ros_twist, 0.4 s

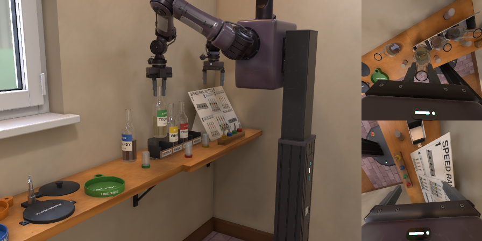R 455 -310 313, 0 0 -100, 98 -17 0, 110. L 480 162 299, 0 0 -100, -53 -85 0, 30. Base. Camera -502 1476 496, 54 -82 -19, -84 -55 0

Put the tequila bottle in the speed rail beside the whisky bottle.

right_twist: {linear: {x: 0.000, y: -0.001, z: 0.000}, angular: {x: 0.00, y: 0.00, z: 0.00}}
right_gripper: {position: 0.110}
left_twist: {linear: {x: 0.004, y: -0.004, z: -0.053}, angular: {x: 0.02, y: 0.01, z: 0.00}}
left_gripper: {position: 0.000}
cmd_vel: {linear: {x: 0.000, y: 0.000}, angular: {z: 0.000}}
